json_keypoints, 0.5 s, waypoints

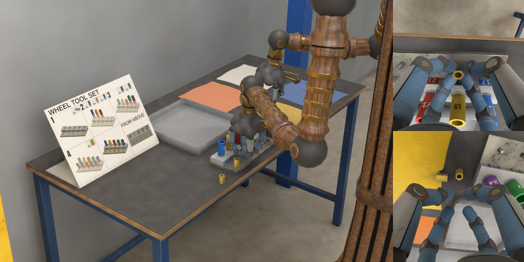R 533 -164 134, 15 3 -99, 53 84 11, 30, tips 0 -25 179, 25 0 179, 0 25 178, -25 0 179. L 448 88 46, 8 -4 -100, -72 69 -9, 14, tips 0 16 178, 18 0 177, 0 -17 178, -17 -2 178. Base. Camera -614 1698 1166, 55 -69 -47, -78 -63 0
{"right": {"points": [514.7, -167.6, 252.2, 519.8, -185.3, 131.0, 546.5, -143.2, 136.3], "thumb": [0.0, -25.0, 178.9], "index": [24.6, 0.0, 178.8], "middle": [-0.1, 24.7, 178.4], "ring": [-24.9, 0.0, 178.8]}, "left": {"points": [439.1, 93.2, 165.6, 436.0, 99.7, 44.6, 460.7, 76.2, 47.5], "thumb": [0.0, 16.4, 177.7], "index": [17.7, -0.3, 177.3], "middle": [-0.3, -17.4, 178.0], "ring": [-17.3, -1.6, 177.7]}, "base": [0.0, 0.0, 0.000]}

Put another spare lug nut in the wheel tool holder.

{"right": {"points": [514.7, -167.4, 252.2, 519.7, -185.4, 131.0, 546.6, -143.1, 136.3], "thumb": [0.0, -25.5, 178.8], "index": [24.6, 0.0, 178.7], "middle": [-0.1, 24.9, 178.5], "ring": [-24.8, 0.0, 178.5]}, "left": {"points": [439.3, 93.1, 163.7, 441.3, 94.7, 43.3, 455.7, 81.0, 45.0], "thumb": [0.0, 6.4, 172.2], "index": [8.8, -4.8, 172.5], "middle": [4.6, -3.9, 170.0], "ring": [-11.2, 1.9, 174.5]}, "base": [-0.2, -0.1, 0.000]}
